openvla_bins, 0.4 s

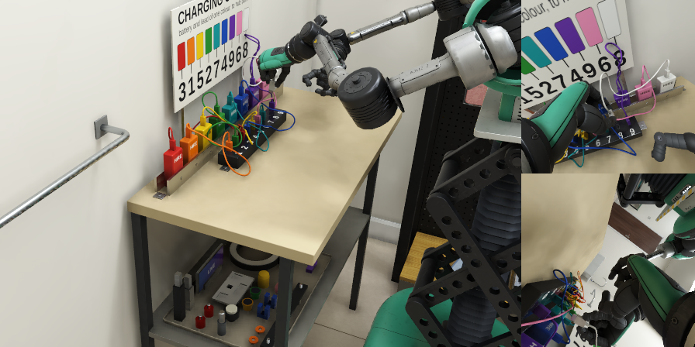R 133 -229 1664, -81 41 -41, 58 55 -59, 13, tips 17 27 107, 17 67 108, 6 43 74, -10 41 66, -21 39 60. L 32 -248 1662, -5 63 77, 93 32 -20, 4, tips 14 -33 124, 16 -59 125, 7 -45 63, -10 -43 56, -22 -42 51. Base. Camera 744, 4 -87 -50

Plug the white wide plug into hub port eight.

128 128 128 128 128 128 37 128 128 128 128 128 128 128 128 128 128 128 128 128 128 128 112 127 141 121 123 136 0 128 128 128 128 128 128 128 128 128 128 128 128 128 128 128 128 128 128
